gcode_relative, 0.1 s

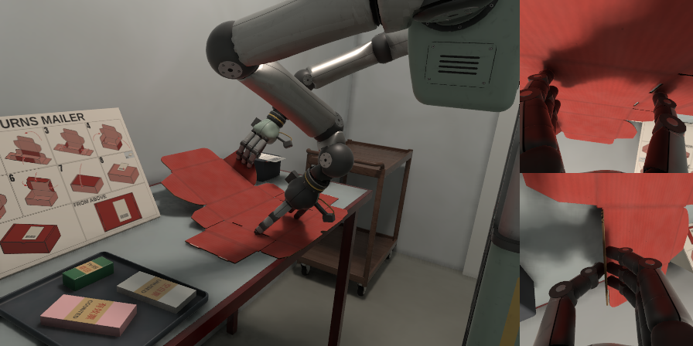R 622 -158 99, 34 48 -81, -19 88 44, 0, tips 0 -10 145, 23 7 147, 0 6 146, -23 6 145. L 399 35 25, 61 -11 -78, 8 99 -8, 126, tips 0 75 145, 23 -75 146, 0 -74 147, -23 -74 147. Base. Camera -17 865 407, 48 -83 -28, -86 -51 6

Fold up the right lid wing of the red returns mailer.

T1 G91 G1 X-8.1 Y-1.2 Z7.6 A1.1 B-2.8 C2.2 S0.0
T1 M100 (ring) 0.0 0.8 1.4
